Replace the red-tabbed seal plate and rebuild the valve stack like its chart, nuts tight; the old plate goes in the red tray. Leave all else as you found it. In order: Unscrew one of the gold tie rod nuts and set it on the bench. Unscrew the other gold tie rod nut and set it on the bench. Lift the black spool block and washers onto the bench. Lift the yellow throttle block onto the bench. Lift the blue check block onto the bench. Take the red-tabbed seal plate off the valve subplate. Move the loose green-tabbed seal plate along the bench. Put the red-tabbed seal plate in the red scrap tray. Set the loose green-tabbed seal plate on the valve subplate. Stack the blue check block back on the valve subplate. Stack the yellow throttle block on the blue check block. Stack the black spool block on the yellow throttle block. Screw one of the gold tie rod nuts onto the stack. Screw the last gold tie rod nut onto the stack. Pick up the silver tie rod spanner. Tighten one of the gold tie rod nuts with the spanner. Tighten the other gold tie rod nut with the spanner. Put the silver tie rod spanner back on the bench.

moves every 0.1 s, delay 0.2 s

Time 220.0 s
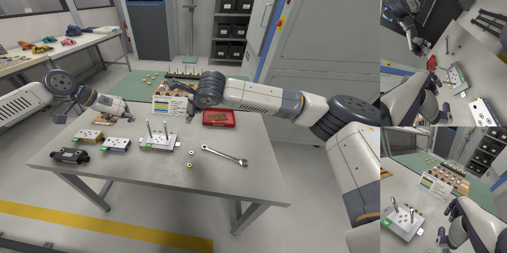C543 R505592367474597499493500600018t517523607i517569608m506543574r490540566l478539560e600556317 L434595360493595531401498484025t516482606i516425608m506457574r490460566l478461559e373557274 E498543

R512520519504460492500t500502499i500498499m500501500r500501500l501500500 L484520502495459501500
R511520519505459493500t501505499i501496499m500500498r500500498l500500498 L484519502496460501500
R511519518506459493500t500500501i499503501m500500501r500500501l500500501e492509503 L483519503496461500500e502500505
R510518516507462494500m500500501e490510504 L484518503496463499500e504500507
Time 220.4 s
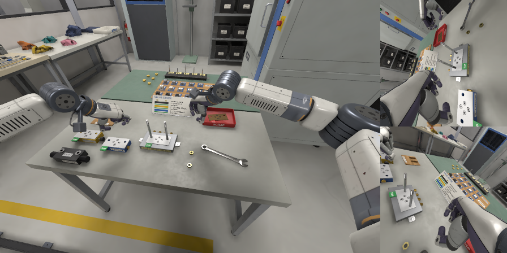C543 R511600374489599491441500581014t517525605i518565606m506544573r490540565l479539559e601560316 L426603360477596516426494433025t516482606i516425608m506457574r490460566l478461559e372558271 E498543

R509516514507467496500i499504501e488511505 L486515503497467499500e504501507
R507513510505475498500 L490511501498476499500
R505508507504482499500 L493507501498484499500
R503504503503490499500 L496504500499492500500
